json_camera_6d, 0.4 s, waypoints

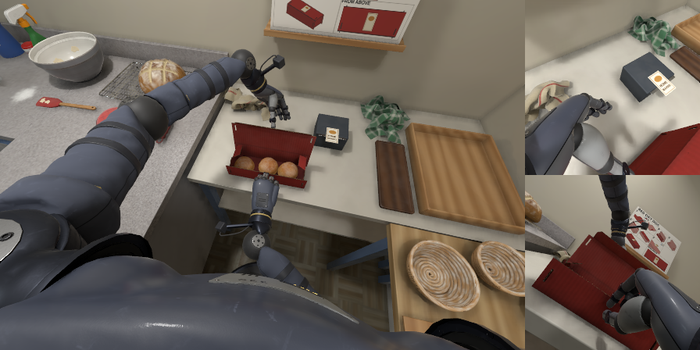R -1 20 662, 9 -29 95, 10 -95 -30, 0, tips 15 37 124, 16 57 126, 6 44 74, -10 40 66, -21 39 59. L 64 -192 702, 29 88 38, -49 48 -73, 96, tips 15 12 123, 21 -105 125, 4 -106 125, -13 -107 122, -27 -102 104. Base. Camera 636, 0 -51 -86
{"right": {"position": [-0.001, 0.020, 0.662], "rotation": [-0.991, -0.120, 0.060, 0.096, -0.948, -0.303], "gripper": 0.000, "thumb": [0.015, 0.037, 0.124], "index": [0.016, 0.057, 0.126], "middle": [0.006, 0.044, 0.074], "ring": [-0.010, 0.040, 0.066], "little": [-0.021, 0.039, 0.059]}, "left": {"position": [0.064, -0.192, 0.702], "rotation": [0.821, -0.019, -0.570, -0.494, 0.476, -0.728], "gripper": 0.096, "thumb": [0.015, 0.012, 0.123], "index": [0.021, -0.105, 0.125], "middle": [0.004, -0.106, 0.125], "ring": [-0.013, -0.107, 0.122], "little": [-0.027, -0.102, 0.104]}, "base": [0.000, 0.000, 0.000]}

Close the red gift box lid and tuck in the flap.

{"right": {"position": [0.000, 0.017, 0.665], "rotation": [-0.991, -0.115, 0.068, 0.090, -0.949, -0.303], "gripper": 0.000, "thumb": [0.015, 0.037, 0.124], "index": [0.015, 0.057, 0.125], "middle": [0.006, 0.044, 0.075], "ring": [-0.010, 0.041, 0.067], "little": [-0.021, 0.039, 0.059]}, "left": {"position": [0.063, -0.188, 0.699], "rotation": [0.821, -0.019, -0.570, -0.494, 0.476, -0.728], "gripper": 0.095, "thumb": [0.015, 0.012, 0.123], "index": [0.021, -0.106, 0.124], "middle": [0.004, -0.106, 0.125], "ring": [-0.012, -0.107, 0.121], "little": [-0.028, -0.104, 0.102]}, "base": [0.000, 0.000, 0.000]}
